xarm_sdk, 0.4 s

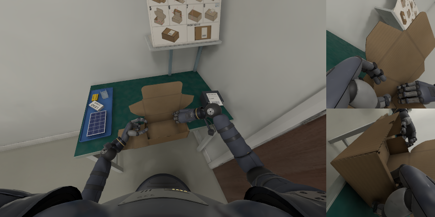R 490 -107 786, 49 15 -86, -23 97 4, 18, tips 15 31 123, 21 65 125, 4 63 126, -13 60 122, -27 90 109. L 419 97 836, 22 -97 -8, -95 -20 -24, 28, tips 16 -27 124, 24 -68 126, 7 -70 126, -10 -40 64, -21 -40 58. Base. Head 0 52. Camera 124 1 1368, 62 0 -79, 0 -100 0
right.set_servo_cartesian([490.4, -107.3, 786.0, 177.6, 30.4, -168.0])
right.set_gripper_position(162)
right.move_thumb(15.4, 30.9, 123.2)
right.move_index(20.9, 65.2, 124.7)
right.move_middle(3.6, 63.1, 125.5)
right.move_ring(-12.7, 60.5, 121.8)
right.move_little(-26.6, 89.7, 109.0)
left.set_servo_cartesian([418.5, 97.4, 836.2, -107.5, -75.5, -150.1])
left.set_gripper_position(244)
left.move_thumb(16.4, -26.7, 124.1)
left.move_index(23.6, -68.3, 125.5)
left.move_middle(7.0, -70.2, 125.9)
left.move_ring(-9.7, -40.5, 64.5)
left.move_little(-20.9, -39.7, 58.1)
base.move(0.0, 0.0, 0.0)
head.move(0.0, 52.0)

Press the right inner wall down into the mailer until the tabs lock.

right.set_servo_cartesian([491.2, -110.0, 782.9, 177.5, 29.9, -168.6])
right.set_gripper_position(0)
right.move_thumb(19.5, 61.3, 110.7)
right.move_index(19.9, 49.0, 120.3)
right.move_middle(4.6, 49.2, 121.0)
right.move_ring(-11.8, 55.8, 119.9)
right.move_little(-29.1, 91.1, 108.8)
left.set_servo_cartesian([418.3, 96.6, 834.2, -108.1, -75.7, -149.6])
left.set_gripper_position(245)
left.move_thumb(15.6, -26.2, 124.3)
left.move_index(23.6, -68.4, 125.5)
left.move_middle(6.5, -68.3, 125.5)
left.move_ring(-9.9, -40.0, 64.5)
left.move_little(-20.6, -39.7, 58.2)
head.move(0.1, 51.9)
